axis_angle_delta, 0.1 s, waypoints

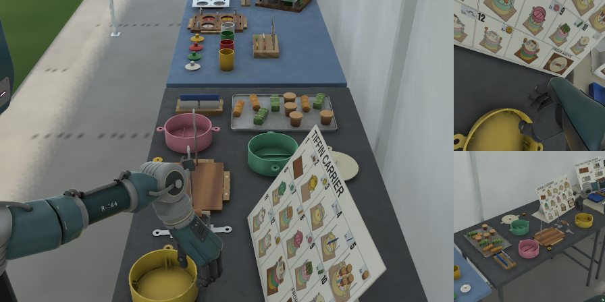R 554 -96 91, -27 1 -96, 96 -10 -27, 27, tips 15 26 124, 21 68 125, 4 68 125, -12 69 122, -28 71 109. Base. Camera 777 -763 867, -18 80 -58, 98 21 -1

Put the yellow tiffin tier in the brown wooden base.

position: 0.0 -0.3 -1.5; gripper: 2.7; thumb: 0.0 0.0 0.0; index: 0.0 0.0 0.0; middle: 0.0 0.0 0.0; ring: 0.0 0.0 0.0; little: 0.0 0.0 0.0
